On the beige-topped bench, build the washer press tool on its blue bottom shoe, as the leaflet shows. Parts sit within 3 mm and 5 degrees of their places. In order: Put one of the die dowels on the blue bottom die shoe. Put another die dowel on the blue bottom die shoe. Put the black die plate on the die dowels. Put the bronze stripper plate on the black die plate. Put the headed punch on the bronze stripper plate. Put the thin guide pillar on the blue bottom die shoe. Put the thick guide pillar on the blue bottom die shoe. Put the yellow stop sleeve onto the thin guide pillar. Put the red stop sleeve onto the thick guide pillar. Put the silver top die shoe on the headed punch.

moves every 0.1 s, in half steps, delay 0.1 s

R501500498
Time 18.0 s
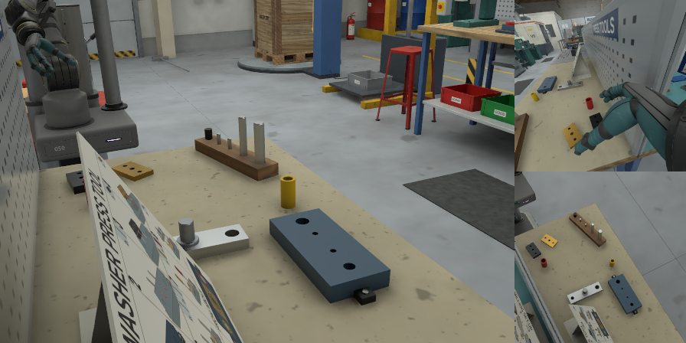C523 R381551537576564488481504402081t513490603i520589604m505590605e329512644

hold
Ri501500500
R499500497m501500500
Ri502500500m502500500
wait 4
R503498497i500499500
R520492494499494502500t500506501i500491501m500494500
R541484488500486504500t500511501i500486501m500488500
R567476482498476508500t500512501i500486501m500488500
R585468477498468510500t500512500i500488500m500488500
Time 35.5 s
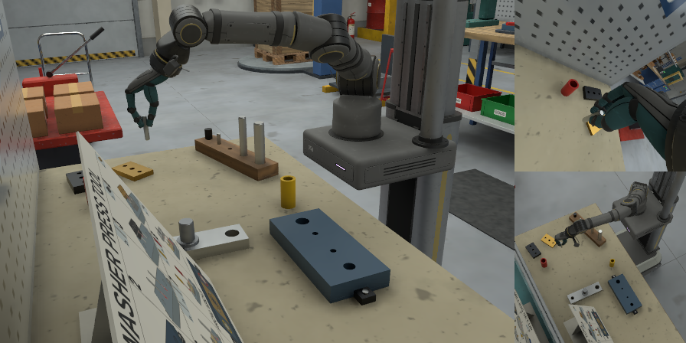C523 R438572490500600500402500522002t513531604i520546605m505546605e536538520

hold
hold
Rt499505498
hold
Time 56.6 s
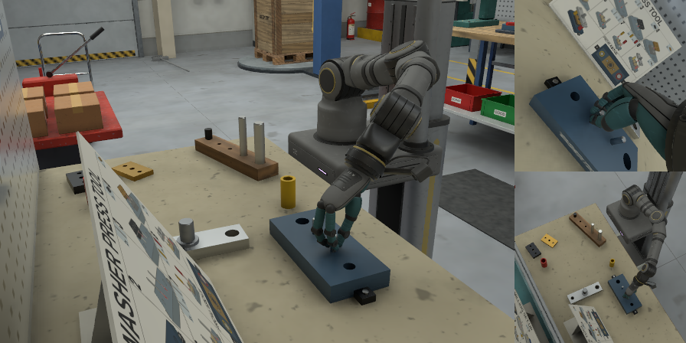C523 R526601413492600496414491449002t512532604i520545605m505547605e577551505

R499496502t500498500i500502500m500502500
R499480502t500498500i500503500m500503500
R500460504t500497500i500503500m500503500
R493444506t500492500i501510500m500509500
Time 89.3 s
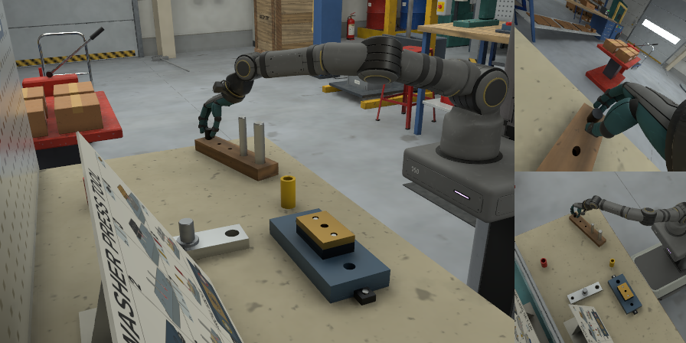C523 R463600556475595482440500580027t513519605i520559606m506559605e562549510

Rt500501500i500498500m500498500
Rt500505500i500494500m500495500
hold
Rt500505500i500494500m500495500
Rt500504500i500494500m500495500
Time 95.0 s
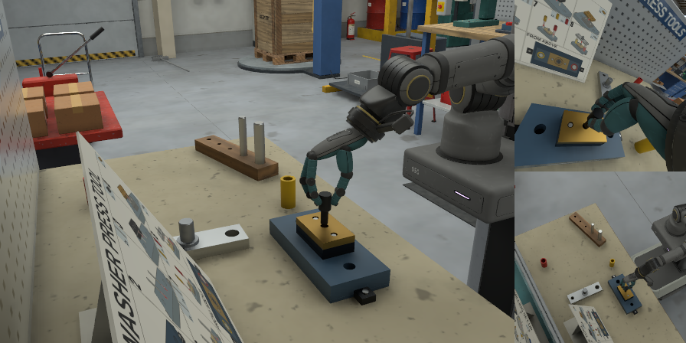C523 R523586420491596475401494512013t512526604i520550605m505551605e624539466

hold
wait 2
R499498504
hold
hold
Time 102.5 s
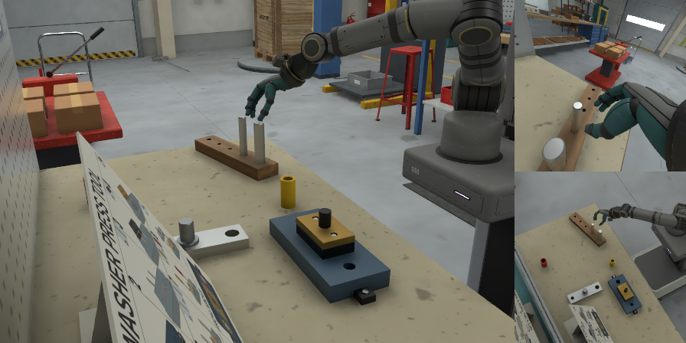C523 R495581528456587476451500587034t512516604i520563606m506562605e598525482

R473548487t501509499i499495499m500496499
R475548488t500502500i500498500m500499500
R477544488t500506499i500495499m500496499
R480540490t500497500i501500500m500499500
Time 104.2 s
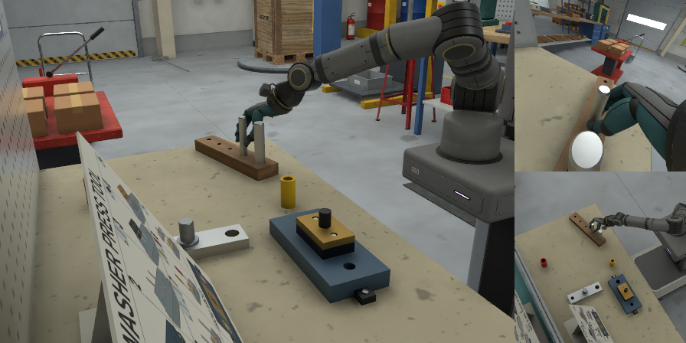C523 R488596524456587476451500587015t513524604i520552605m506551605e590532482

Ri500495500m500501500
Rt500504499i500499499m499497499
Rt501514496i499496498m499492497
R500498500t501515496
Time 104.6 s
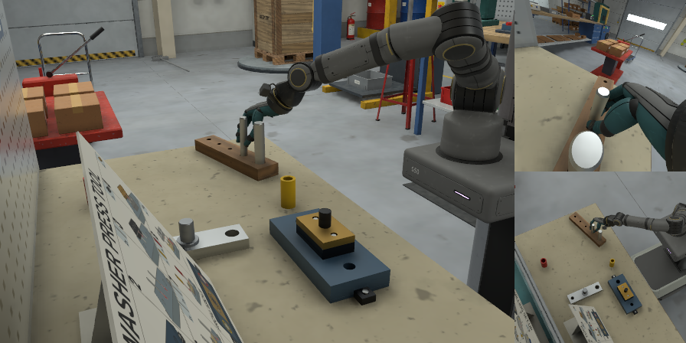C523 R488596524456587476451500587014t513523604i520549605m505550605e590532482

R500482500t501514496i499495498m500493497
R500462500t501514496i499494498m500492497
R499444502t501515496
R499434497t502517495i498493498m499490496
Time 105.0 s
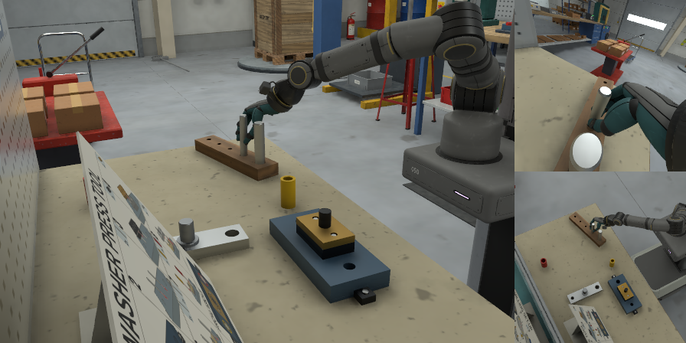C523 R488592524456587476451500587011t513526604i520549605m505550605e591531481

R492424482500498500500t502519493i498492497m499489495e513500488
R488414461500494500500i498491496e514504486
R483416431500488500500t502519493i498490496m500489494
R481424408500484500500
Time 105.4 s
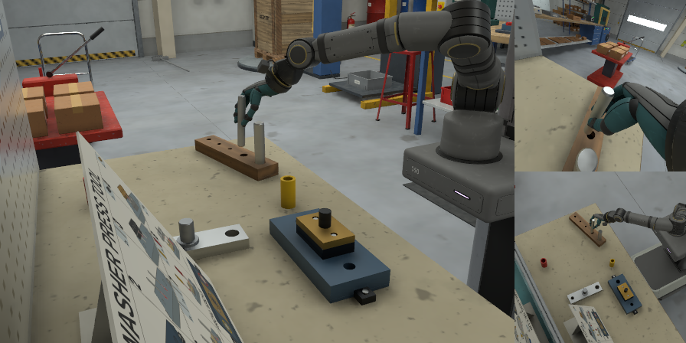C523 R486579520457587475450500586010t513527604i520549605m505550606e594531479

R483438392500480500500
R487450383500478500500
R494460377500474500500
R501468375500472500500
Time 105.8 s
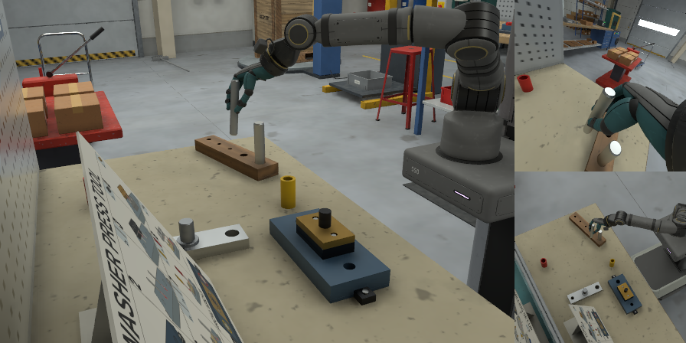C523 R484569501460587470440500580010t513526604i520549605m506550605e597532477

R508474374500470500500
R514478374498470499500e522502487
R520482375497470501500
R525486374498468499500
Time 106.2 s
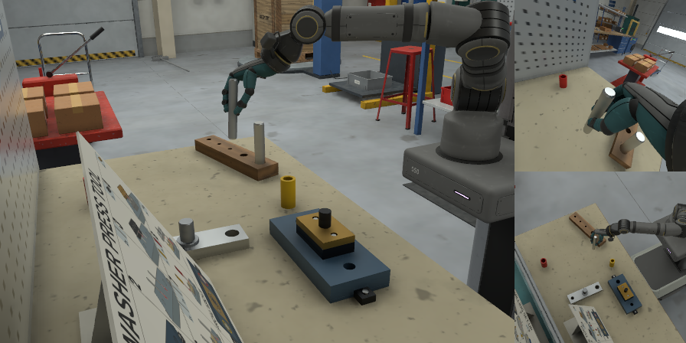C523 R486565478466587464427500568010t513526604i520549605m506550605e601532475

R532490377500466500500
R536492379500466500500
R544496380500466500500
R548500381498466499500
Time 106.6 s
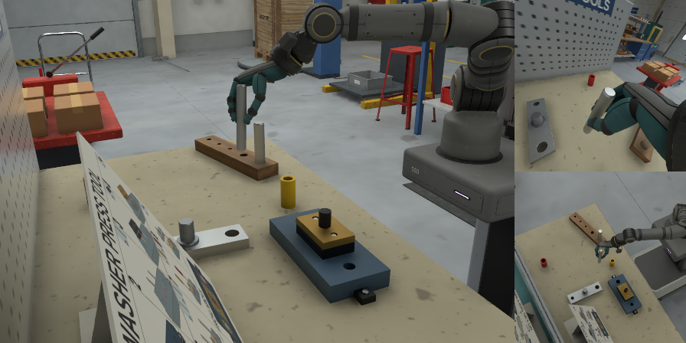C523 R492563456474587458415500552010t513526604i520549605m506550605e606531474

R555504384498464499500e529498492
R558506388498464499500t501519493i499491497
R564510390500464500500
R569516394500464500500
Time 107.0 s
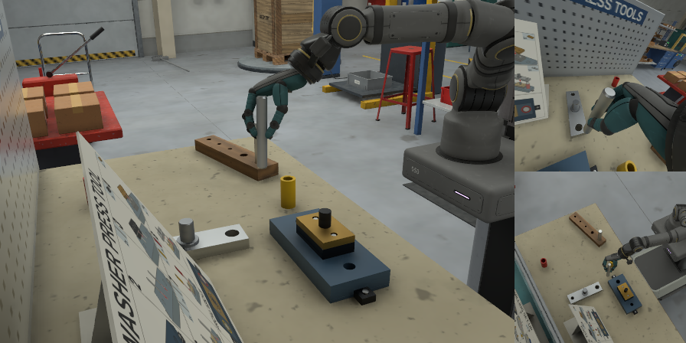C523 R502564435484587453406500533010t513526604i520549605m506550605e611531473

R572522397500464500500
R574526403498464499500
R576536408498464499500e529500497
R577546415498466499500
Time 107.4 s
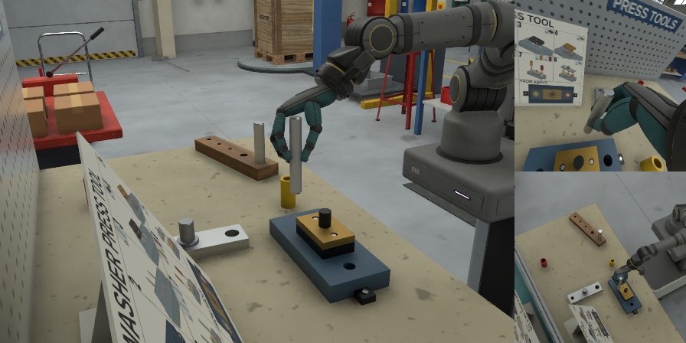C523 R515569417494587451401500512010t513526604i521549605m506550605e616530472

R572562428500470500500
R563572441500474500500
R543572463500482500500
R525560482
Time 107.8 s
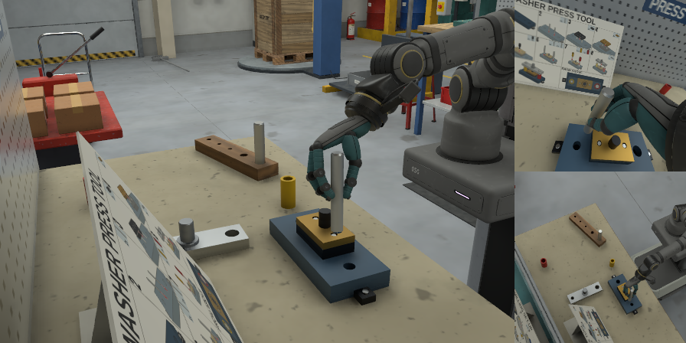C523 R528580404503587451400500494010t513526604i521549605m506550605e619531471

R510538496
hold
hold
hold
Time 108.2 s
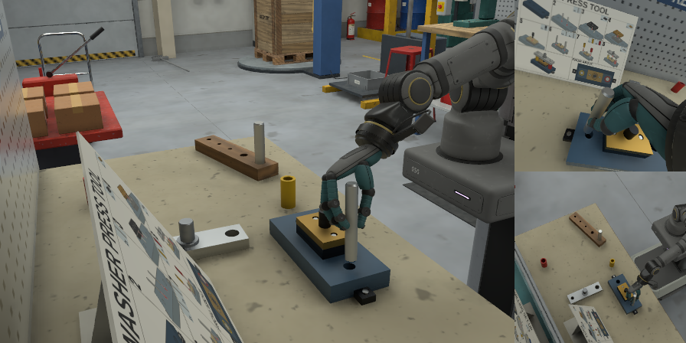C523 R530587402504587450400500492010t513526604i521549605m506550605e619531471

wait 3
R499496504
hold
hold
R497498501503498499500i498492497m499488494
R497500501511498500500
R497502501514500502500
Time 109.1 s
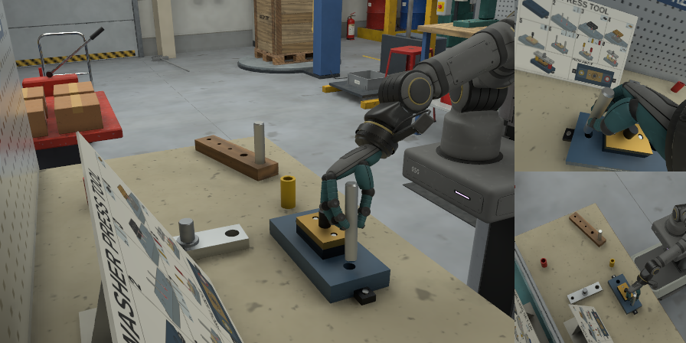C523 R530587402505587451400500491010t513526604i520549605m506550605e619532471

R500506500514500502500
R502508501
R499510502
R499510504
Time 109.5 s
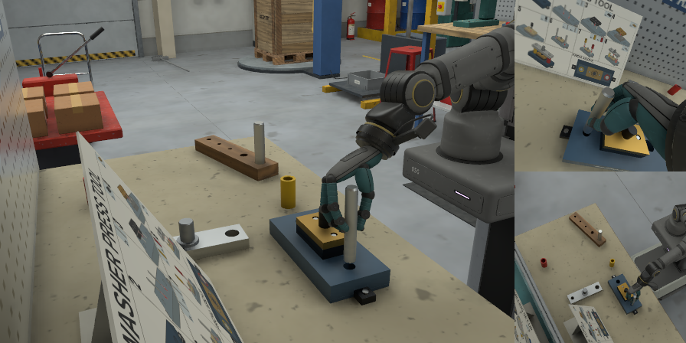C523 R530588402504591458400500491010t513526604i520549605m506550605e619535469

R499508504
R499506502
R499504502
R499504502
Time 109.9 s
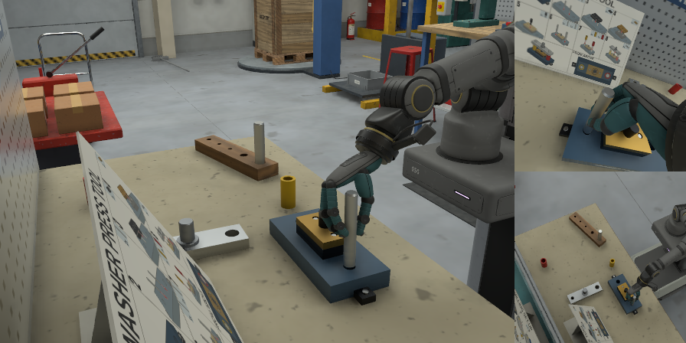C523 R530590403504591458400500491010t513526604i520549605m506550605e619535469

R499504502
R499504502
R499504502
R499506502
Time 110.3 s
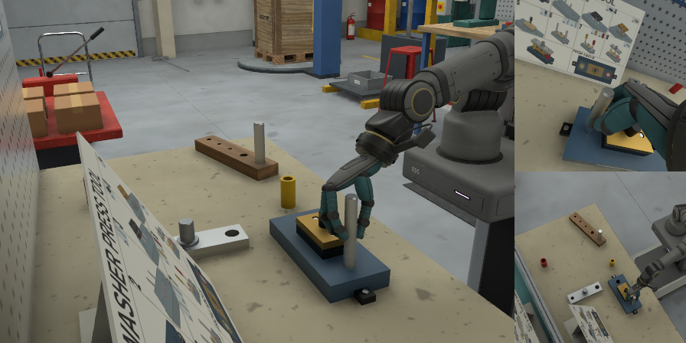C523 R530591403504591458400500491010t513526604i520549605m506550605e619535468

R499508502
R499510502
R499512502
R499512502
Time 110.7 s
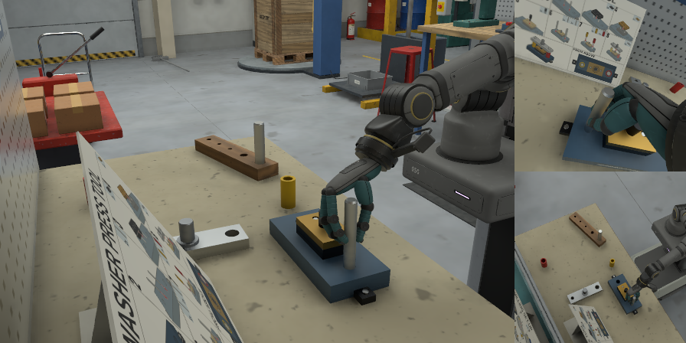C523 R530593403504591458400500491010t513526604i520549605m506550605e619536468

R499510502
R499510502
R499510502
R499510502
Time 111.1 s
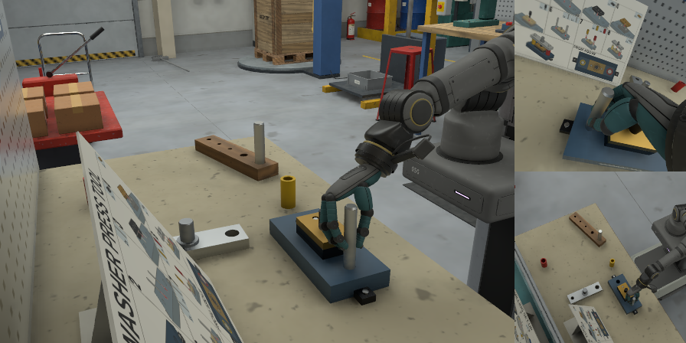C523 R530595402504591458400500491010t513526604i520549605m506550605e618536468

hold
hold
hold
R499504502t502515495i498494498m499490495
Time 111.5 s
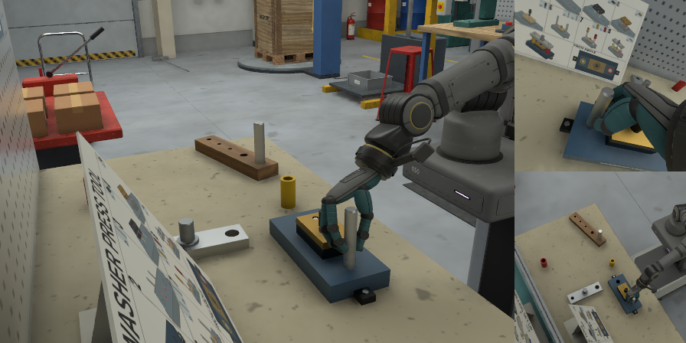C523 R530596402504591458400500491010t513526604i520549605m506550605e618536468

Rt500505499i499498500m499497499e504508495
Rt500499500i500501500m500501500
R499500504t500499500m500502500
R498484510t500499500i500502500m500502500
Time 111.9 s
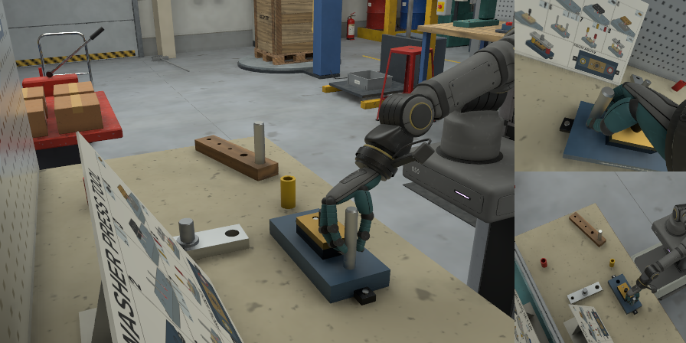C523 R530596403504591458400500491014t514524604i520550605m506551605e619537467

R497466518t500498500i500502500m500502500
R497452523t500495500i500507500m500507500
R496446526t499489500i500513500m500512500
R494442532500504500500i500513500m500512500
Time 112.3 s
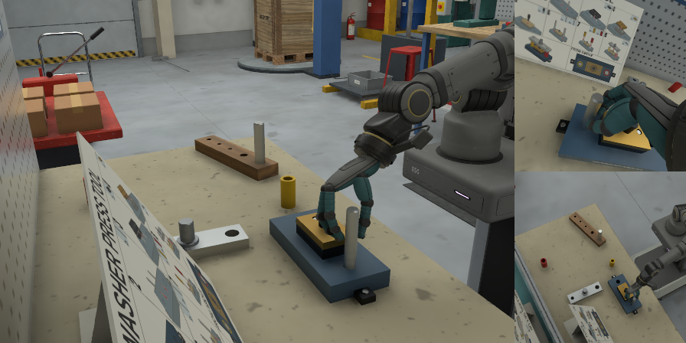C523 R530591405504591458400500491022t513521605i520555605m506556606e619534469

R489440543500508500500
R483444569500518500500i500503500
R474452597500530500500t500499500
R470464617498540499500e532484513
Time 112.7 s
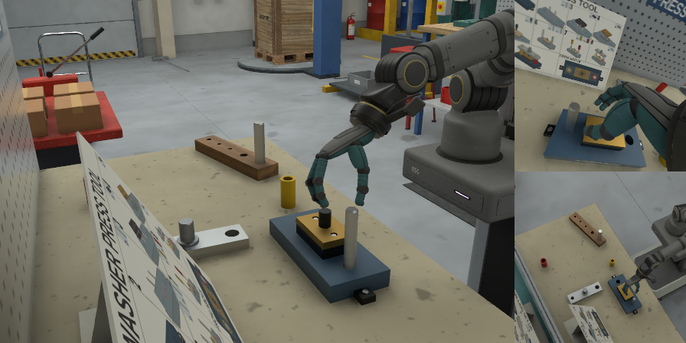C523 R527580416500591457400500500040t512513604i520566606m506566606e623528473

R468474627498544499500
R469482630497546501500
R468486634497548501500
R470490634497548501500
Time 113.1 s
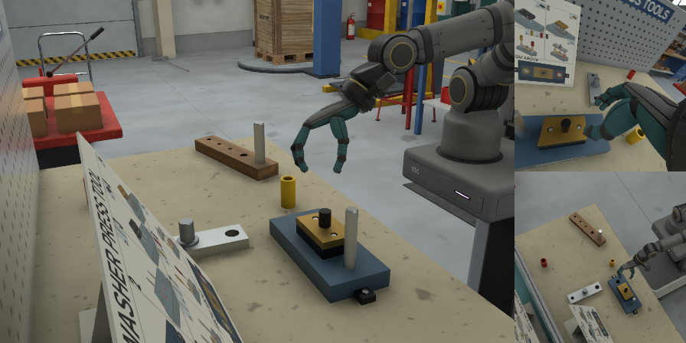C523 R521576438488590457404500527040t512513605i520566606m506566606e627526475

R470492633499548502500e511514489
R472492633499548502500e506518485
R474492634499548502500e500520483
R476492635499548502500e491518485
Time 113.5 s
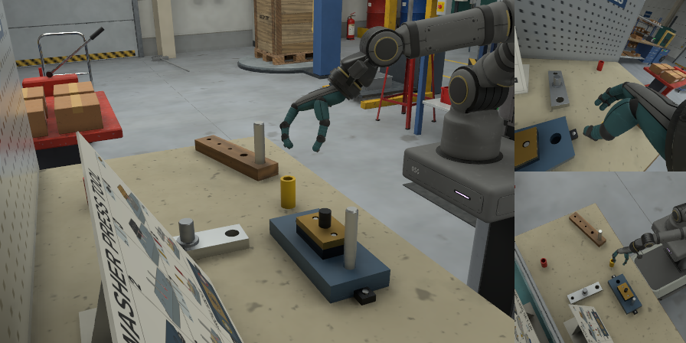C523 R516575461476589461415500553040t512513605i520566606m506566606e629528474

R478494635499548502500e484518485
R478496634499546502500e476518486
R478498634499546502500
R478500634499546502500
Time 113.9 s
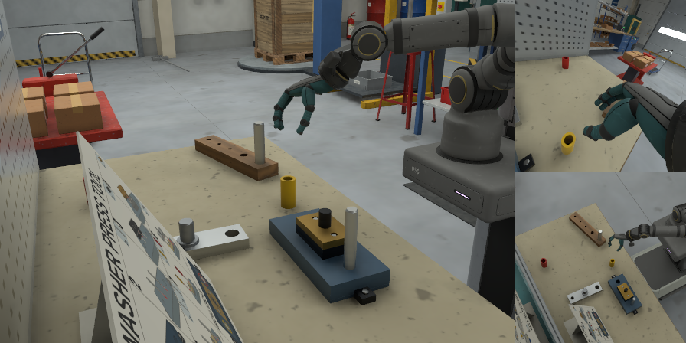C523 R512574482466588468431500572040t512513605i520566606m506566606e626530472

R481502633499546502500
R481512628499544502500
R481522617499540502500
R480534587499530502500
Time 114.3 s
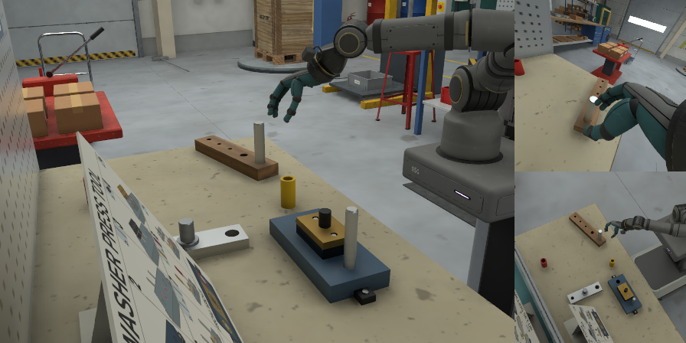C523 R508575507457588478455500589040t512513605i520566606m506566606e616533470

R484540556500520500500
R490530526
hold
hold
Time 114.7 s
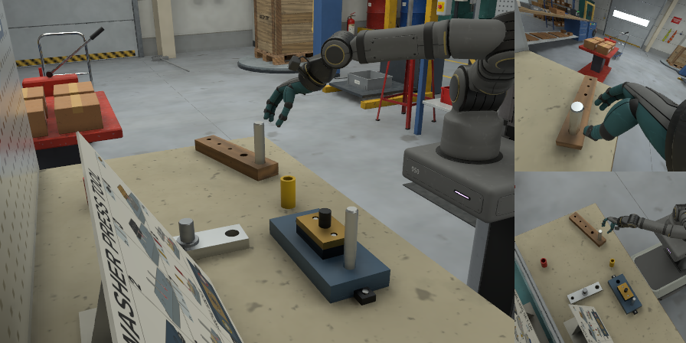C523 R506581515455588482463500593040t512513605i520566606m506566606e611535470

hold
hold
hold
R498502499
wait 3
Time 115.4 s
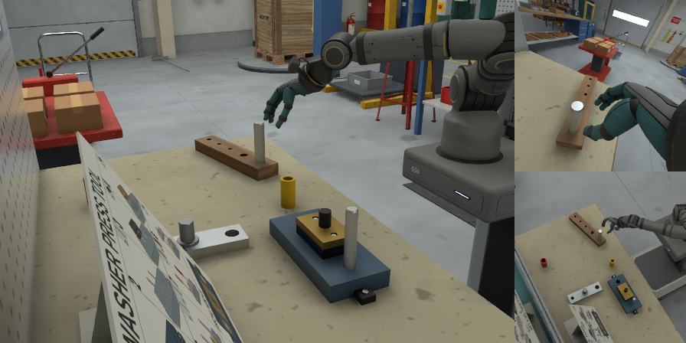C523 R506581514455588482463500593040t512513605i520566606m506566606e611535470

R488518497t500503500i500497500m499497500
R479536494t500504500i500498500m499498500
R471548492t501511498i499494499m500495498
R471548492t500501500i500498500m500499500
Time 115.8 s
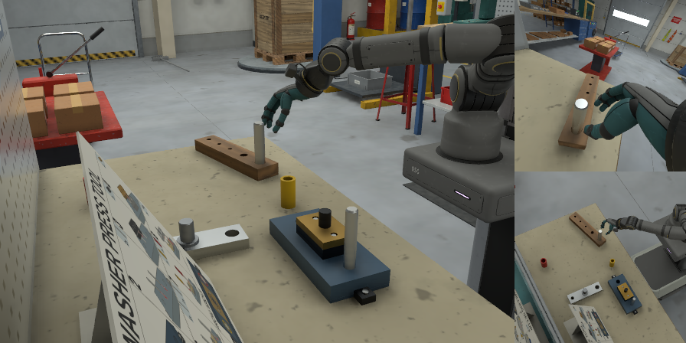C523 R503586513455588482463500593033t513517604i520563605m505563605e608537469

R475544492499500502500t501508499i499495499m500495499
R477542493t500497501i500501500m500500501
R481538494i500501500e481524494
R483532495
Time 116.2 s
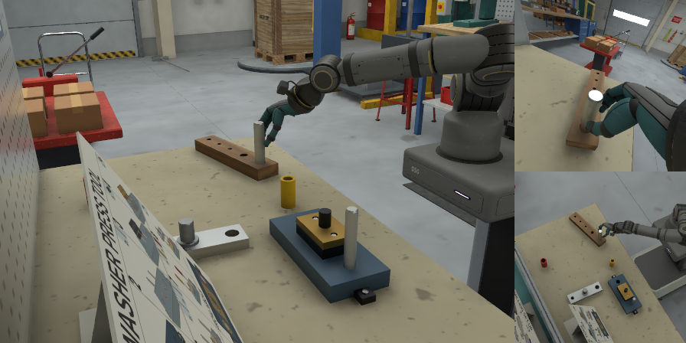C523 R499593512454587482463500593030t513519604i520561605m505561605e604540469

R488520497
hold
hold
hold
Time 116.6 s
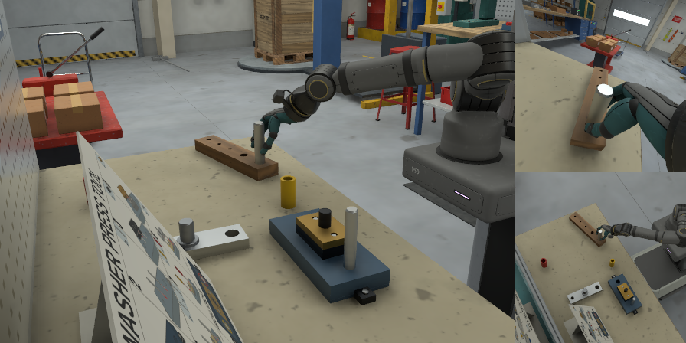C523 R497596511454587482463500593032t513517605i520561605m505562605e602542468

Rt500504500i500498500m500497500
Rt500506500i500496500m500495500
Ri500496500m500495500
Rt500505500i500496500m500494500
Rt499500500i500496500m500494500
Rt500499500i500496500m500494500
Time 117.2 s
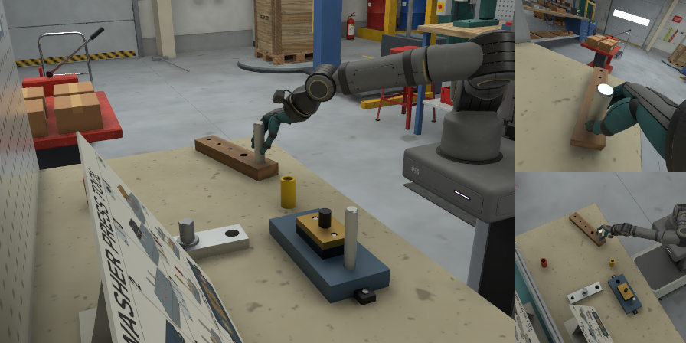C523 R498596511454587482463500593021t513522605i520557605m505555606e603542468

Ri500495500m500500499
Ri500495500
Ri500495500
Rt501511498i499497499m500494499
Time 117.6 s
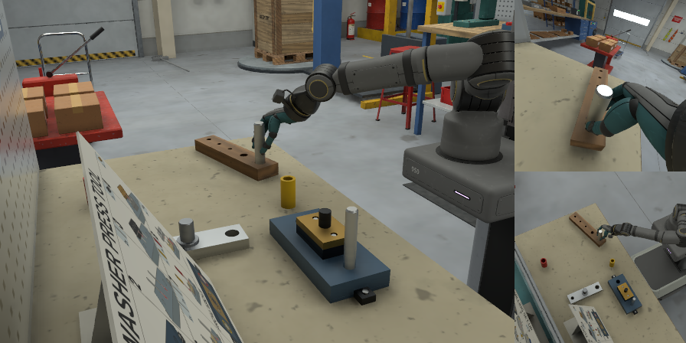C523 R497596511454587482463500593021t513520605i520553606m505555605e602542468

Rt501519494i499494497m500490497
Rt502524492i498491496m499488496
R500498500t501517495i499492497m499491497
R500482500m499491496
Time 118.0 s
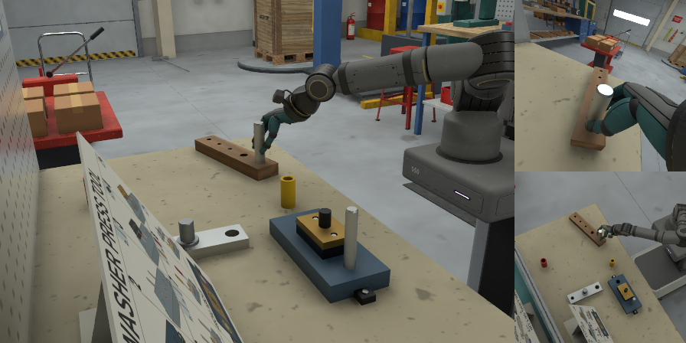C523 R497596511454587482463500593017t513523604i520553605m505553605e603542468

R500462500
R500444500t502518494i498491497m500490496
R500434496500498500500t502520493i498490497m500489496
R506426474500492500500t503523492i498489496m500488495
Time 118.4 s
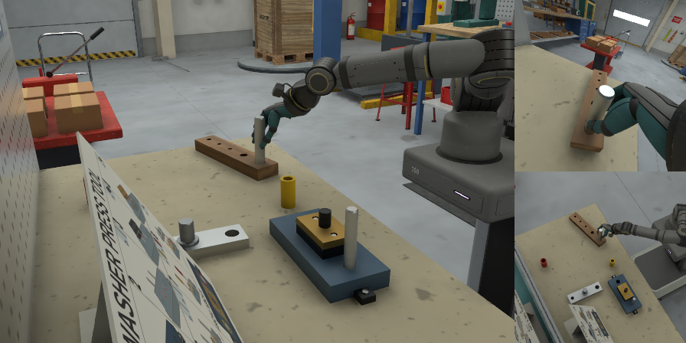C523 R498590511455587482463500593017t512523604i520552605m505553605e604540469

R514422450500484500500t503524491
R522430418500474500500m499487494
R529444397500468500500t503523491
R530462383500464500500e561484499
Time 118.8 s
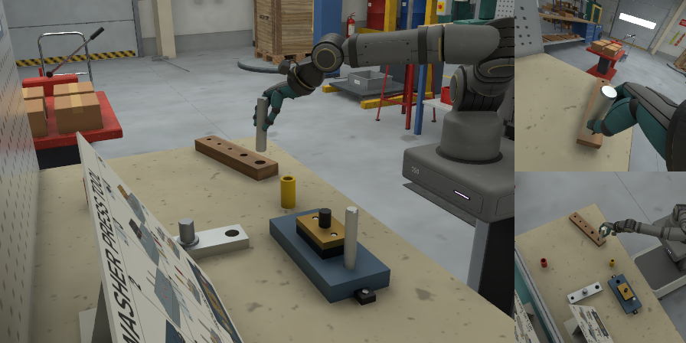C523 R500578501457587478453500589016t513524604i520552605m505553606e612535469

R530472378500462500500
R530484376500460500500
R531490375498460499500
R531498375498460499500
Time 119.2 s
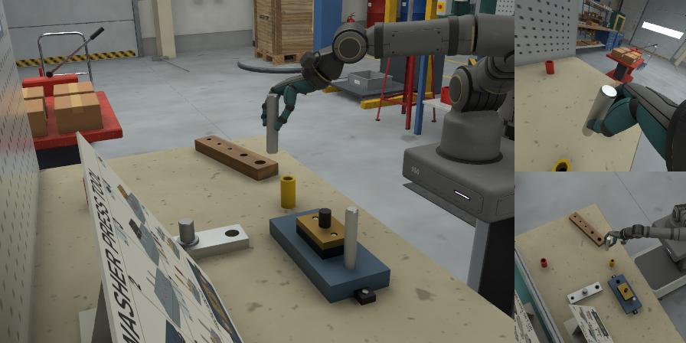C523 R506574479463587469435499576016t513524604i520552605m504553605e621533470

R529502374498460499500
R529510376500462500500
R528518378500462500500e513502499
R524534387500464500500
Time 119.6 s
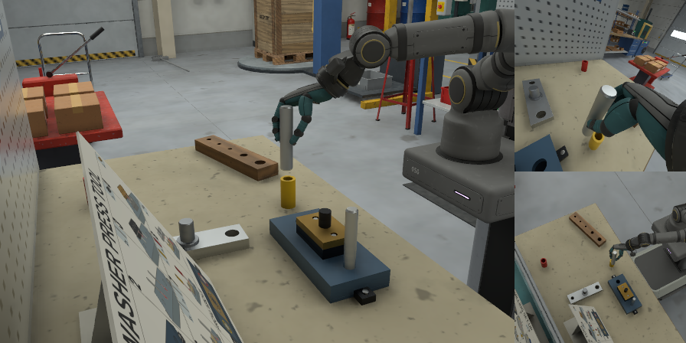C523 R511575459470587462420500560016t513524604i520552605m504553605e625532471

R521548399498468499500
R515554431498478499500
R510550459498486499500
R503534486
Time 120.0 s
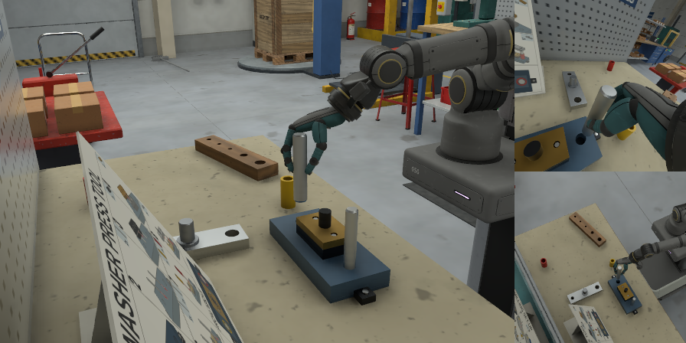C523 R516583440479588456410500543016t513524604i520552605m504552605e626534469

Rt501523492
R499502504500500500500
hold
hold
